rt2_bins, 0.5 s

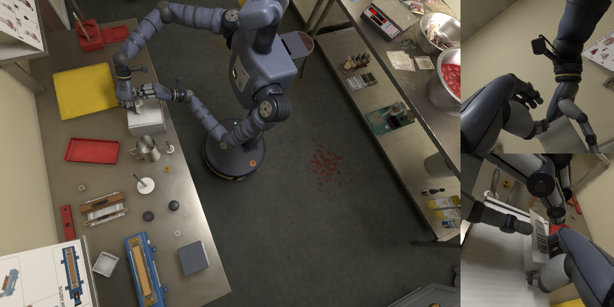R 602 -156 986, -6 0 -100, 44 90 -3, 29, tips 15 25 124, 21 68 126, 4 69 126, -13 69 121, -27 70 109. L 552 -130 1083, 96 -14 -26, -26 4 -97, 27, tips 15 -23 125, 21 -65 125, 4 -65 125, -13 -65 121, -28 -68 109. Base. Camera 493 570 2062, -22 -27 -94, -92 36 11

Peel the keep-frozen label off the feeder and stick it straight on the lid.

0 128 128 128 128 128 128 186 128 128 128 128 128 128 128 127 128 128 128 128 128 128 128 127 128 135 128 128 128 184 128 128 128 128 128 128 128 128 128 128 128 128 128 128 128 128 128 128
